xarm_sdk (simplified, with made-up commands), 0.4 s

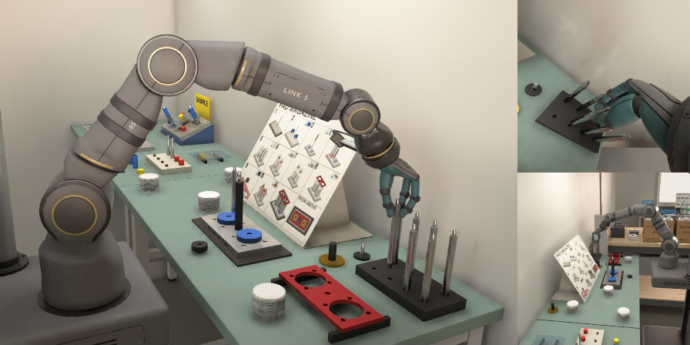R 592 -146 1007, 0 0 -100, 99 -13 0, 6, tips 13 29 104, 20 47 105, 5 48 105. Base. Camera -48 -817 1340, 45 85 -29, 89 -46 3
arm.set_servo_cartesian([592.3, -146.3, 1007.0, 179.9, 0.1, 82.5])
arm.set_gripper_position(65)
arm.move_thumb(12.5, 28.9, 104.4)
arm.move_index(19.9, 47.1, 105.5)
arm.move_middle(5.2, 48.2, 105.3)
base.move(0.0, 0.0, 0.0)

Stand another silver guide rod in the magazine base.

arm.set_servo_cartesian([559.3, -62.8, 1028.2, 179.7, 0.0, 84.3])
arm.set_gripper_position(0)
arm.move_thumb(12.6, 34.3, 103.1)
arm.move_index(19.6, 44.6, 104.7)
arm.move_middle(5.2, 45.8, 104.3)
base.move(0.1, -0.1, 0.0)
